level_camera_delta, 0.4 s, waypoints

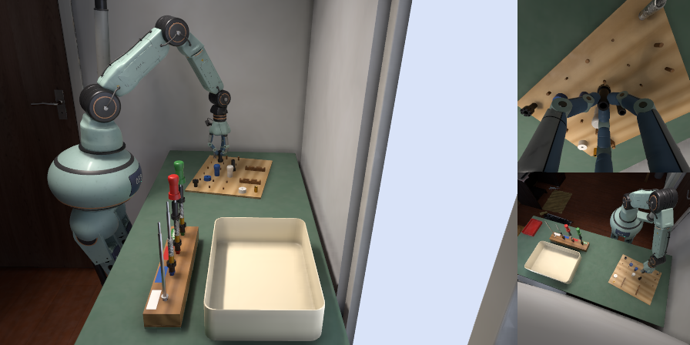R -155 676 1723, 0 100 0, 97 0 24, 12, tips 0 -14 146, 12 7 146, -11 7 146. Base. Camera 776, 1 41 91, 100 -3 0

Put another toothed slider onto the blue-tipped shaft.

R515393386499499500488t500509495i490493494m510493494
